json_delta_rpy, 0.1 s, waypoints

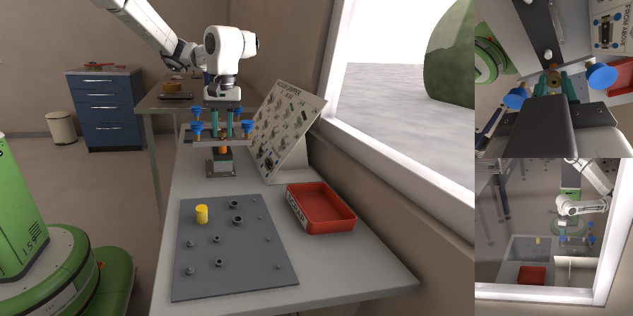R 629 -46 170, 0 0 -100, 99 -14 0, 28. Base. Camera 564 -649 395, 16 88 -45, 99 -16 3

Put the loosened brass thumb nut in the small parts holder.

{"arm": {"position": {"x": 0.4, "y": 0.1, "z": 14.6}, "rotation": {"roll": 0.0, "pitch": 0.0, "yaw": -19.4}, "grip": 0.00}, "base": {"forward": 0.4, "left": 0.4, "turn_left": 0.0}}
